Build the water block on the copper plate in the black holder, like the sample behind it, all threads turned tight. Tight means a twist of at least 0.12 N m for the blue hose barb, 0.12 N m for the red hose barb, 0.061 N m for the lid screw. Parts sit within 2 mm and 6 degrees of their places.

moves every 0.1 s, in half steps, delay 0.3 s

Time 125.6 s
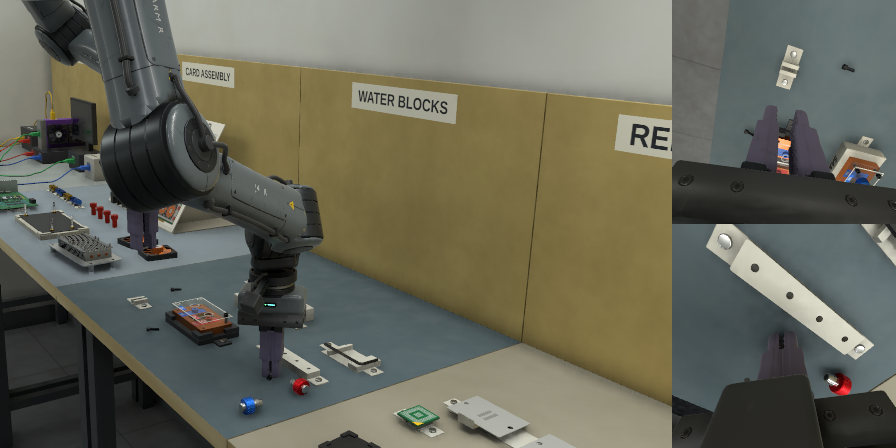C514 R483624512500600500600500492003e460531439 L420596576500600500573500569016e373505630

R500480500503506500500
R499460502504516501500
R496448502512536505500
R492444506518556510500
R485448511519570514500
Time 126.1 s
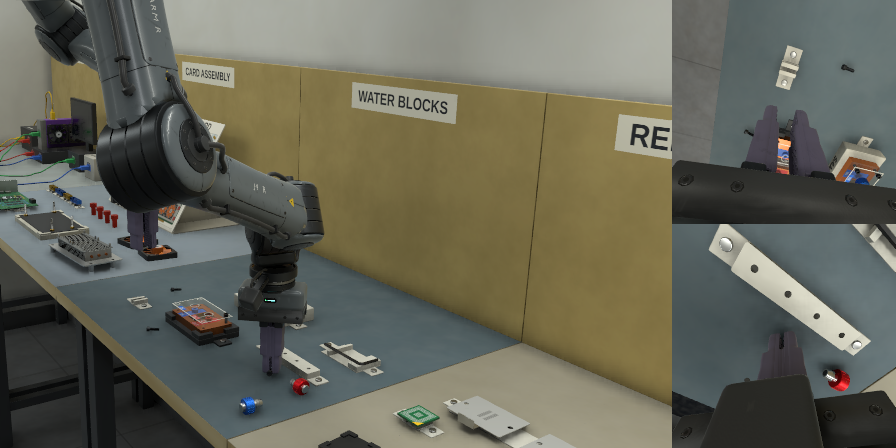C514 R483620512500600502599501487003e457531438 L420596576500600500573500568016e373505630

R476454519521574519500 L501500498498498499500
R464466529521574521500 L506496490495486493500
R454476537519574524500 L511494475491472486500
R446484543517572529500e414496528 L517494462483456480500
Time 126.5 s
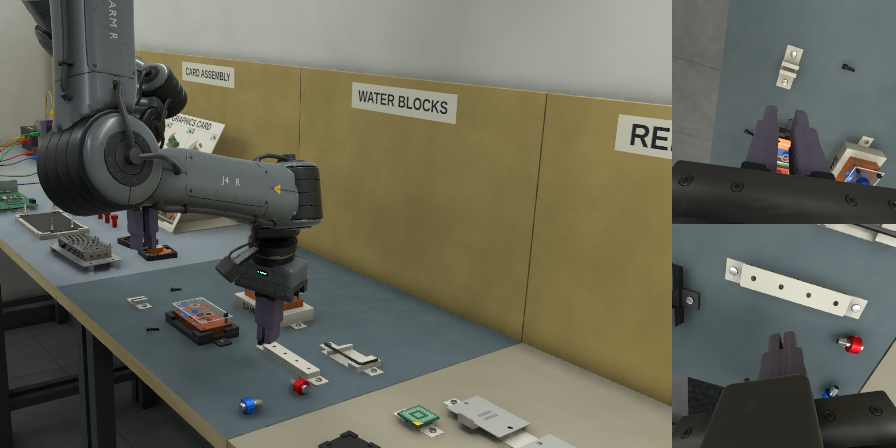C514 R480609515494598518581515443003e440534438 L420596576500600500572500569016e373505630

R443490546518572531500e414492531 L524492455476444476500
R442492548518570534500 L526490449470440476500
R442492548517568539500 L528488447467438477500
R442490548514566542500 L531486447463438478500
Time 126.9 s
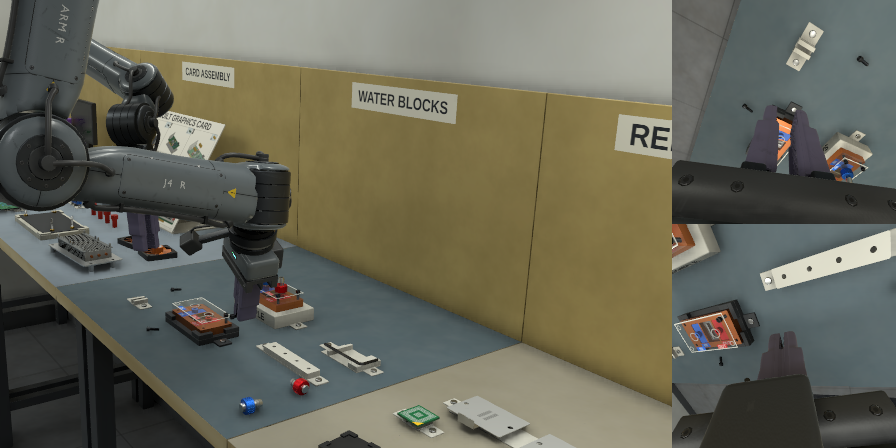C514 R469605523489593536534538414003e420533445 L424595568515598490548501588016e363506629

R442490548514564544500e443482532 L531488447459440480500
R442490548513562546500e465486504 L531490447455444482500
R445492542512558547500e481488488 L531494447452446485500
R452492540511548545500e484490494 L529504459454450486500
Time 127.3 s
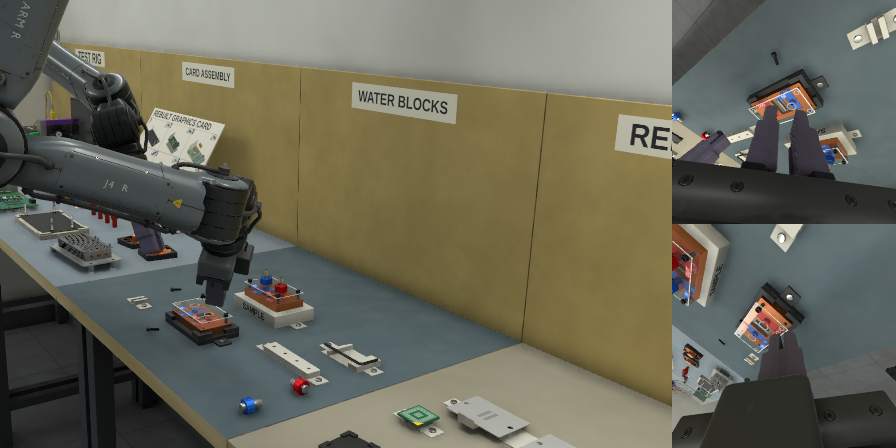C514 R456602534484583554475549417003e404530454 L430592557537590477506522597016e350508626

R461492532509538538500e490494494 L526514470457458489500
R473494522506526527500e495498493 L522516482470472492500
R485498511502514515500e498498493 L518514489483486495500
R492500506502506507500e501500496 L516516490491494498500
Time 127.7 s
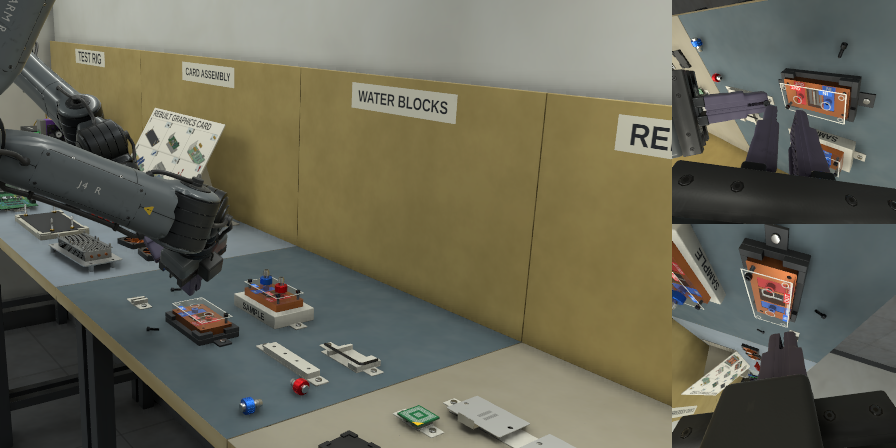C514 R445601543480572566432539438003e400528453 L436593548556576466476554581016e343513619

L512516492497498500484
R501500498 L505508494500500500500
L501502498
hold
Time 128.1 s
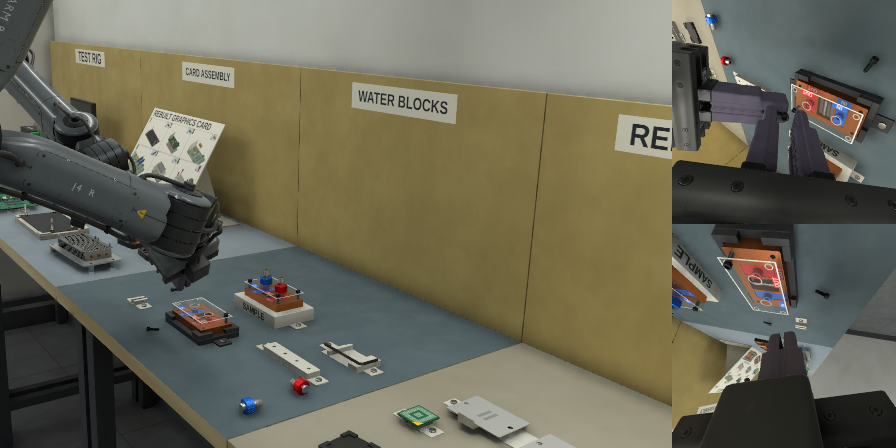C514 R443601544480570569425534443003e400528452 L440596546560572464471561574016e344516616

hold
hold
hold
hold
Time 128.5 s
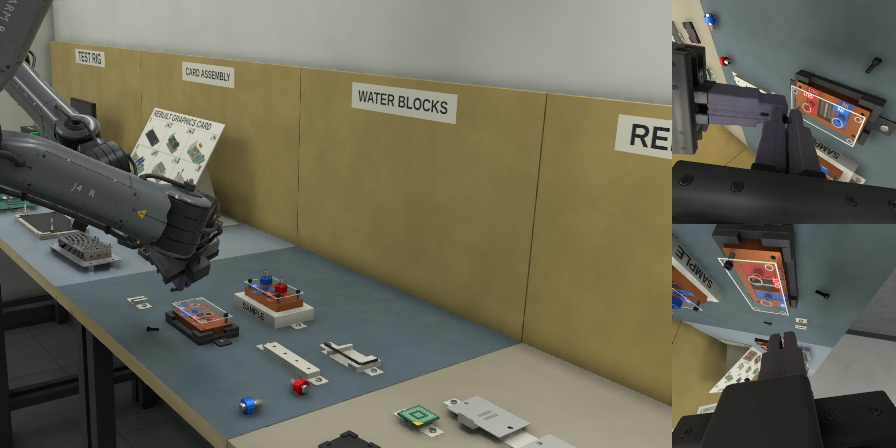C514 R443600544480570569425534443002e400528452 L440597546560572464471561574006e344516616

R500500500499500502516
hold
R502500501500500500500
hold
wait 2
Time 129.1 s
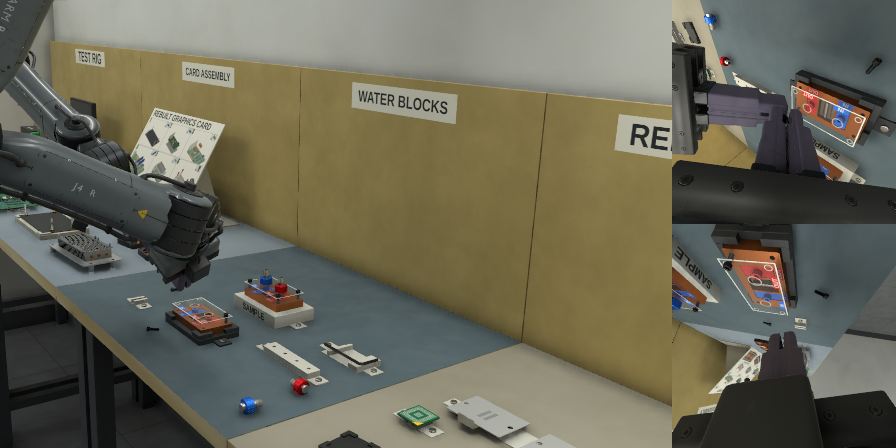C514 R443600544480570569425534443009e400528452 L440597546560572464472561574006e344516616

R501494493500494494500
R503480481500484484500
R508476473501470469500 L500500506500496506500
R511480472501452453500 L495502514504492517500
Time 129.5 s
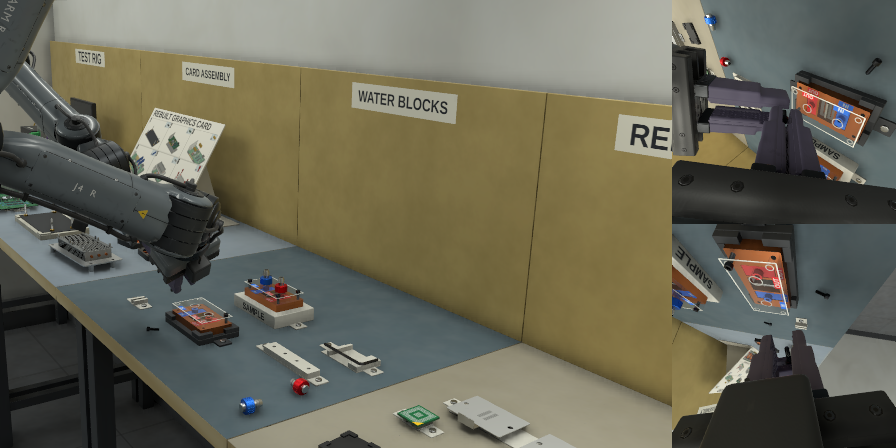C514 R443600544480570568427535442018e400528451 L440597546560572464472561574006e344516616

R515484474502440446500 L494508524506488529500e525496511
R518490473502436443500 L497514534507482541500
R521496473501434445500 L500516537510476546500
R519500472501432448500 L495518539513474549500
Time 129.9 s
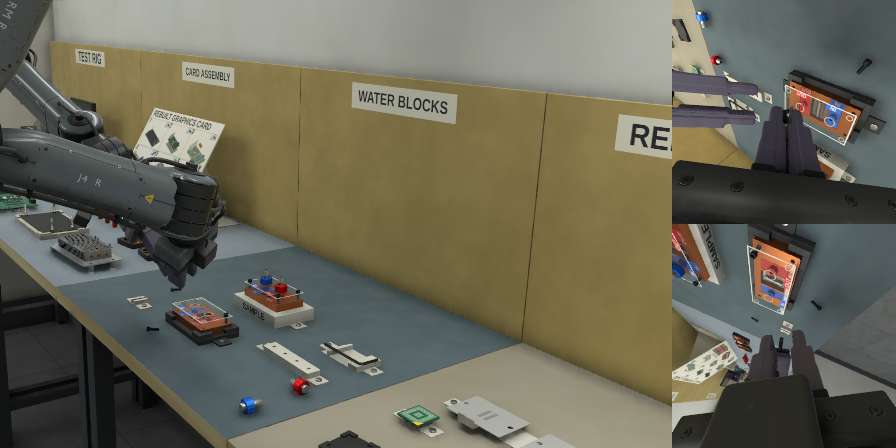C514 R445595538481576562464554424019e406527441 L439598548553579469460555574006e346516617

R522502472501432450500 L497522537516472549500
R525504471500430452500 L498526533518472546500
R525504471498430453500 L499526523520474541500
R524504470498428453500 L499526513516478536500e583534439
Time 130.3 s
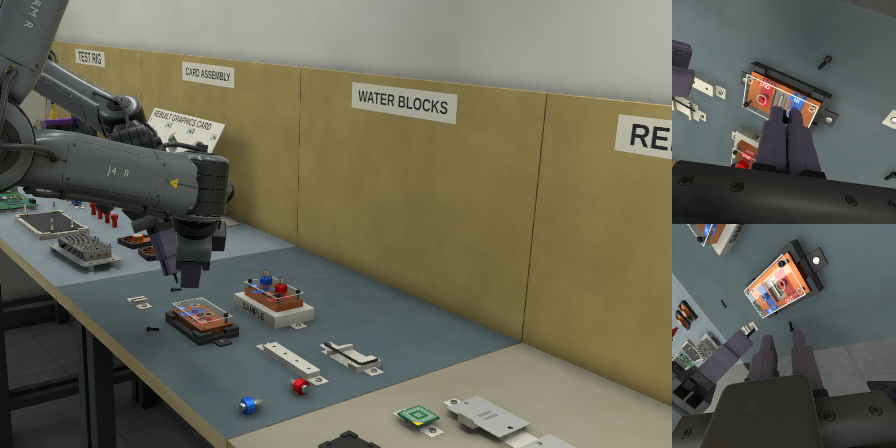C514 R450595532484582554528557422019e418528430 L438602557526595484432530567006e358520614

R524504470499426456500 L499522504513484528500
R524504473496426459500 L499516502508490515500
R524504473497424460500 L500514500505494507500
R521504473498422463500 L499516502
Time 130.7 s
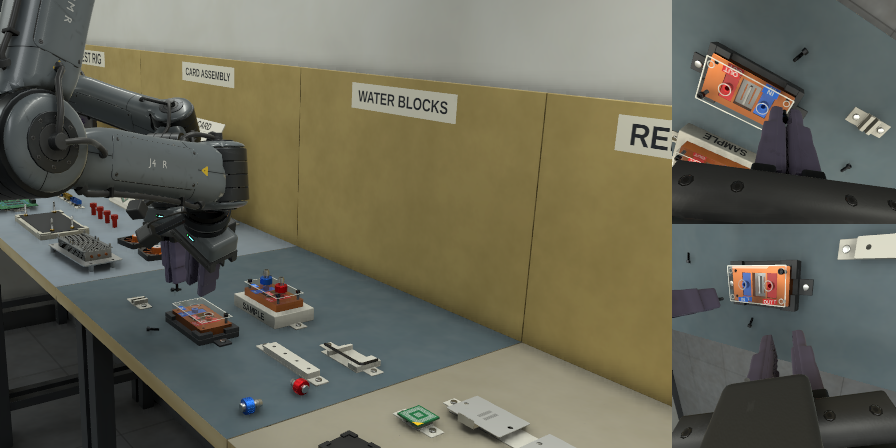C514 R455596525487588545580536453019e434527423 L438607560503600498417503556006e374527603

R524504470494422465500 L500512500
R524504473494422468500
R524504473495420469500
R522504472494420471500e554484499
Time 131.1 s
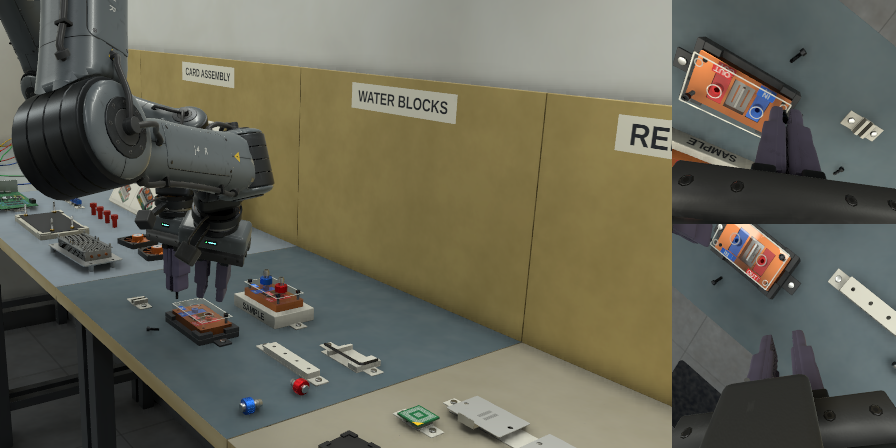C514 R460597519490593535599509507019e450524420 L438610560500600500416500554006e376528601

R522504472491420474500e550488504
R522504472491420476500
R525504471493418478500 L500500500
R524504470492416479500
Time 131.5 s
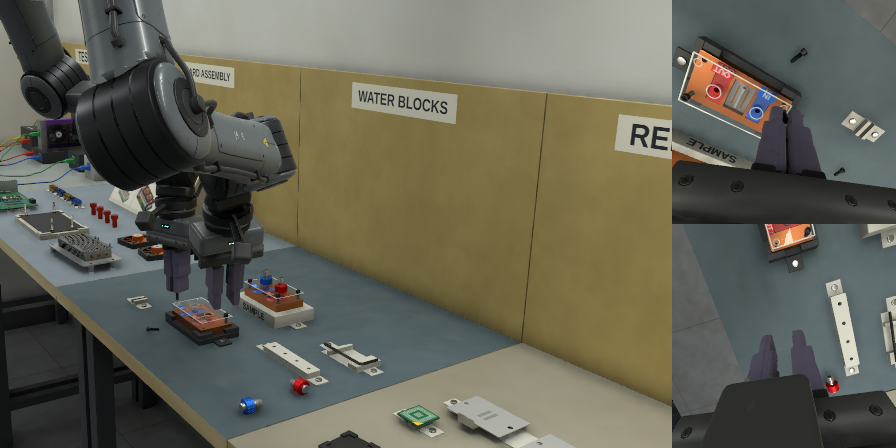C514 R465598513493597525577490563019e463520420 L438610560500600500416500554006e376528601

R522504472489416482500
R524502473489418485500
R524502473489418488500
R524504470488416489500
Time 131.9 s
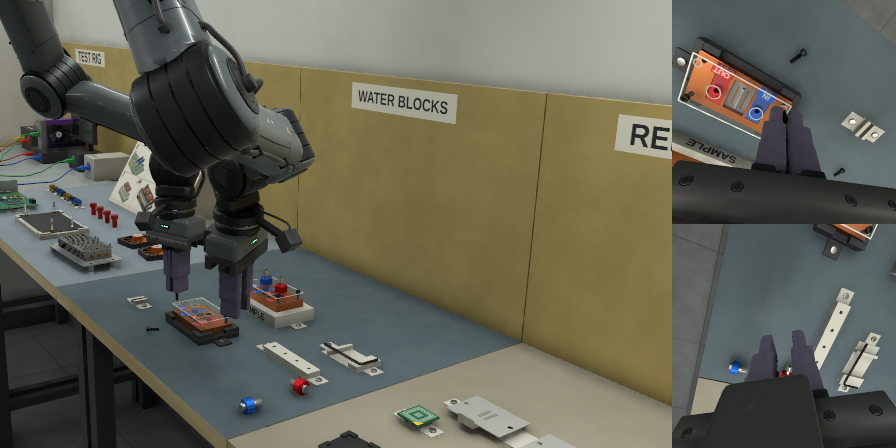C514 R471599506496599514522487597019e474516421 L438610560500600500416500554006e376528601

R520504475488424492500
R517504480490438494500
R513502485493456496500
R506502490496472499500
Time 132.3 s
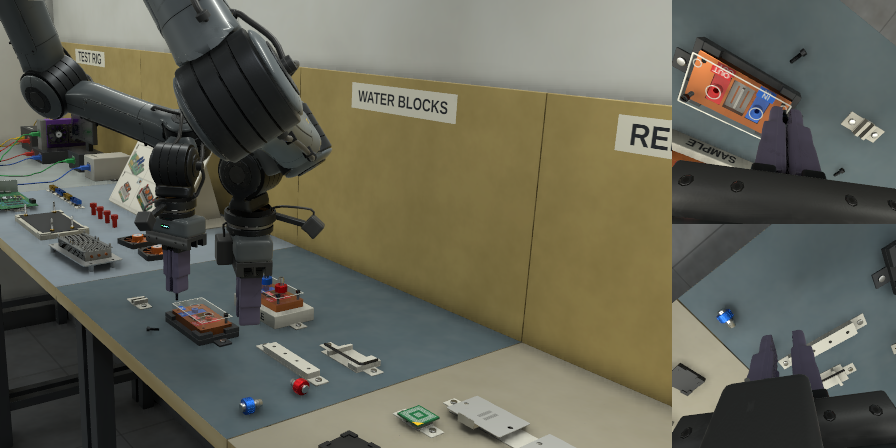C514 R476599501498600504462496592019e482513425 L438610560500600500416500554006e376528601

R504500495497484500500
R501500498
hold
hold
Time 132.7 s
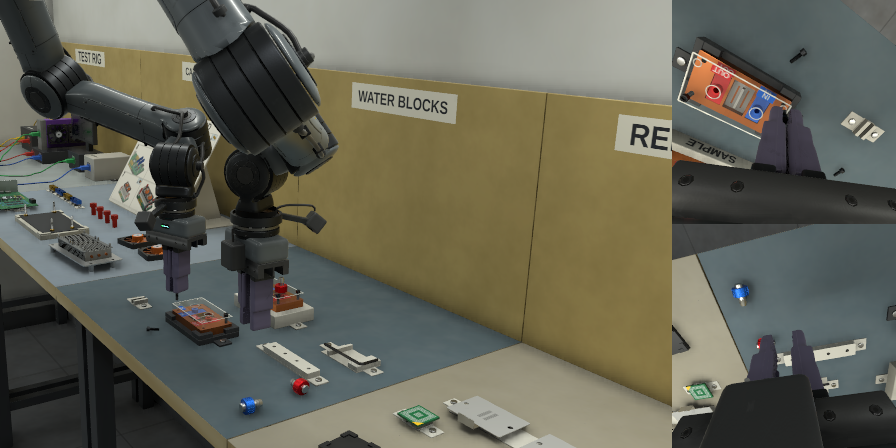C514 R478600498500600500440500580018e485512426 L438610560500600500416500554006e376528601

hold
L503500500
hold
L503504500
L500510500
L500512500
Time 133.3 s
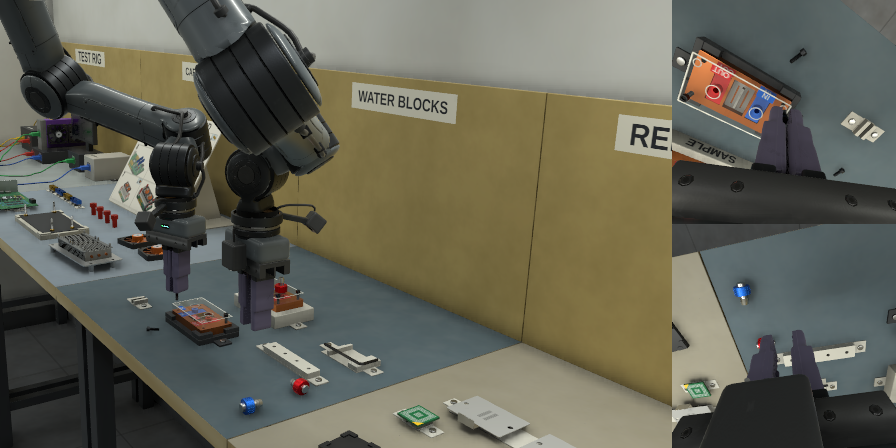C514 R478600498500600499440500580018e485512426 L438610560500600500416500554006e376528601

L500512500
L500510500
L500510500
L500510500
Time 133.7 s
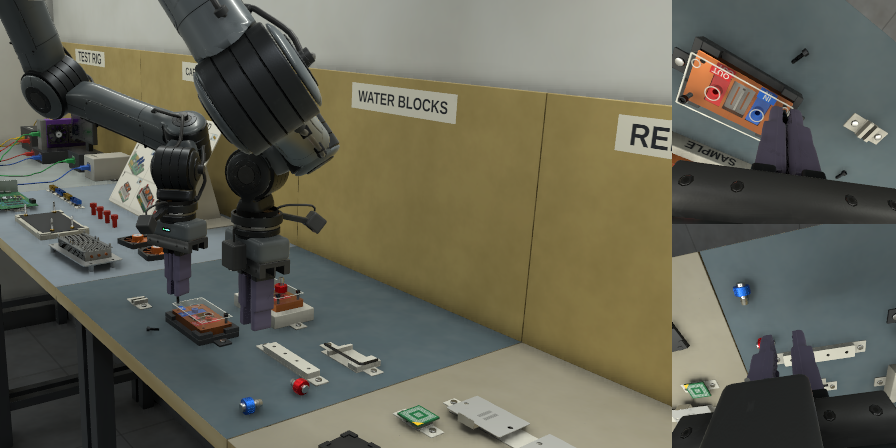C514 R478600498500600499440500580018e485512426 L438612560500600500416500554006e376528601

L500510500
L500510500
L502510501
L501500498
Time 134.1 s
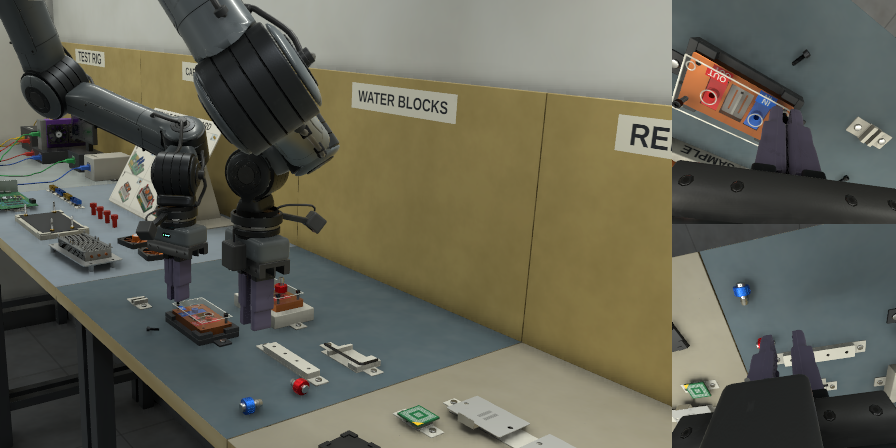C514 R478600498500600499440500580018e485512426 L439614560500600500416500554006e376528601

hold
hold
hold
hold
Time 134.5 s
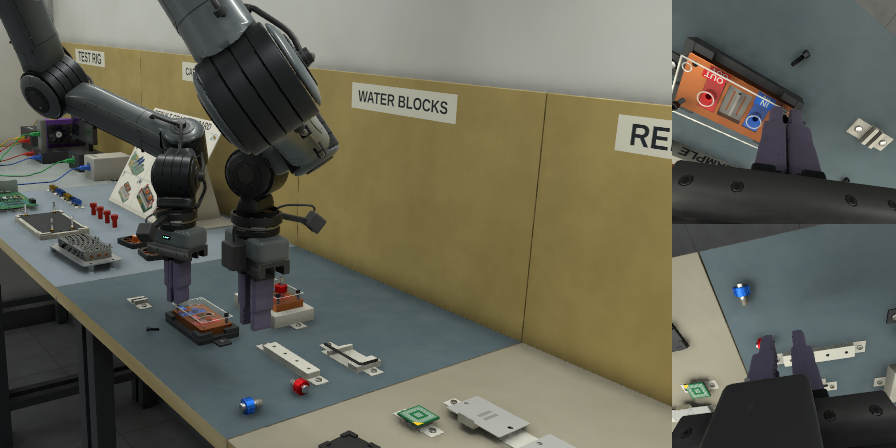C514 R478600498500600499440500580018e485512426 L438615560500600500416500554006e376528601

hold
L502502501500550500500
L502506501500600500500
L501506498500616500500e546468538
L500506497500616500500
L503506497500618500500
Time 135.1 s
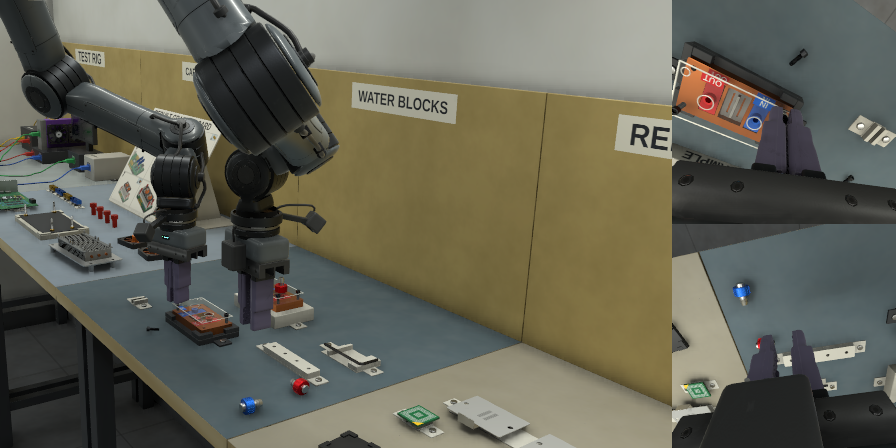C514 R478600498500600500440500580018e485512426 L438615560500600500432500574006e380526604

L503506497500618500500
L503506497500618500500e550464522
L503506497500618500500
L503506497500618500500
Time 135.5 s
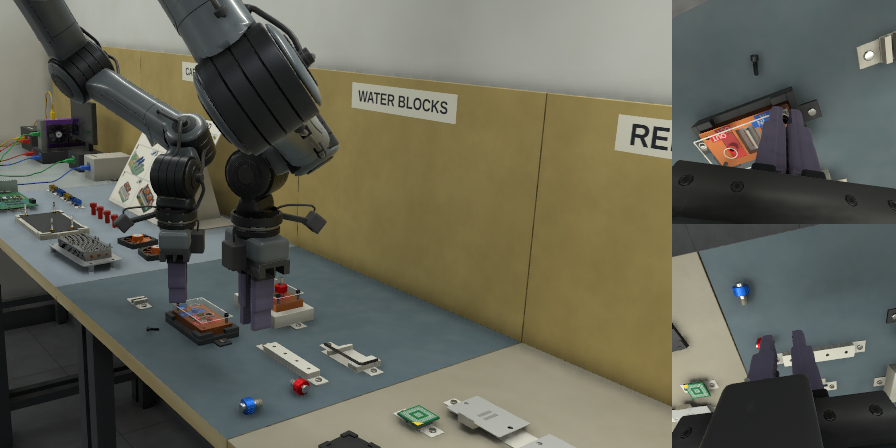C514 R478600498500600500440500580018e485512426 L438615560500600500514500599006e389519611

L500506497498618499500
L500506497498618499500e549462508
L500506497500620500500
L500506497500620500500
